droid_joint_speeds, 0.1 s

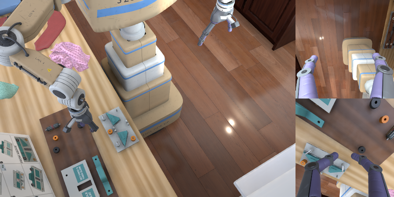R joints 96 55 -111 96 -72 1 -79, 383 -405 809, 0 0 -100, -87 -48 0, 29, tips 0 -23 146, 0 23 147. L joints 128 25 -115 115 -69 26 -93, 357 200 972, 0 0 -100, 0 -100 0, 126, tips 0 75 146, 0 -74 147. Torso joints 460. Base. Camera 885 -406 1778, -44 24 -86, 50 87 -1

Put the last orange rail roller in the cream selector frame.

[0.11, 0.61, -0.10, -0.12, -0.01, 0.09, -1.04, 0.77, 0.000, 0.000, 0.000, 0.000, 0.000, 0.000, 0.00, 0.00, 0.00, -0.01, 0.00, 0.00, 0.00, 0.00, 0.000, 0.000, 0.000, 0.000, 0.000, 0.000, 0.000, 0.000, 0.000, 0.00]
